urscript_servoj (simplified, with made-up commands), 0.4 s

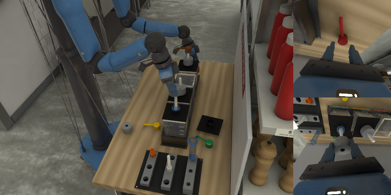R joints 10 5 117 7 -109 -22, 489 -264 276, 25 7 -97, -25 97 0, 47. L joints 6 4 78 1 -61 -1, 523 258 55, 34 3 -94, -8 100 0, 46. Torso joints 826. Base. Camera 656 -1042 920, -26 71 -65, 96 26 -10
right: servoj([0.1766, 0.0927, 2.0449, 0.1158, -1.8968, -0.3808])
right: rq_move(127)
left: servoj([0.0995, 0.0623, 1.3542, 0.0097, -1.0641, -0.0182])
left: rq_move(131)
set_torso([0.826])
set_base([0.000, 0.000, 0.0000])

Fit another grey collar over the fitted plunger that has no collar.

right: servoj([0.1778, 0.0604, 1.9759, 0.1124, -1.7897, -0.4039])
right: rq_move(161)
